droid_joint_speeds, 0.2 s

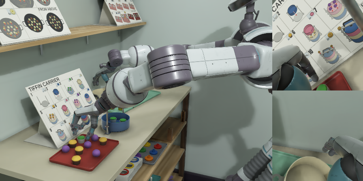R joints 96 39 -73 74 39 -78 74, 937 -340 71, 1 0 -100, 78 -62 0, 119, tips 21 -37 138, 30 152 138, 6 152 139. L joints 122 51 -123 104 30 -47 78, 815 275 45, 21 15 -97, -97 12 -19, 27, tips 21 -25 153, 22 -91 154, 8 -54 92. Torso joints 460. Base. Camera 280 1416 635, 23 -93 -29, -97 -24 1

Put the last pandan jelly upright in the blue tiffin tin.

[0.00, 0.00, 0.00, 0.01, 0.00, 0.00, 0.01, 0.00, 0.000, 0.000, 0.000, 0.000, 0.000, 0.000, 0.000, 0.000, 0.000, -0.06, -0.02, -0.01, -0.02, -0.08, 0.02, 0.06, 0.77, 0.000, 0.000, 0.000, 0.000, 0.000, 0.000, 0.000, 0.000, 0.000, 0.002, 0.000, 0.000, 0.00]
